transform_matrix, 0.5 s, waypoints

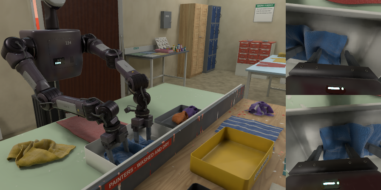R 658 -111 29, 12 12 -99, 0 99 12, 78. L 663 43 27, 12 -11 -99, 1 99 -11, 78. Base. Camera 1238 -671 562, -60 74 -31, 78 63 0
right matrix: -0.993 0.002 0.121 0.658 0.017 0.992 0.122 -0.111 -0.120 0.123 -0.985 0.029; gripper: 0.078
left matrix: -0.992 0.005 0.123 0.663 -0.009 0.993 -0.115 0.043 -0.122 -0.115 -0.986 0.027; gripper: 0.078
base: 0.000 0.000 0.000

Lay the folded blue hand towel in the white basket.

right matrix: -0.993 0.002 0.122 0.658 0.017 0.993 0.120 -0.132 -0.121 0.121 -0.985 0.030
left matrix: -0.992 0.005 0.124 0.662 -0.010 0.993 -0.114 0.064 -0.124 -0.115 -0.986 0.028
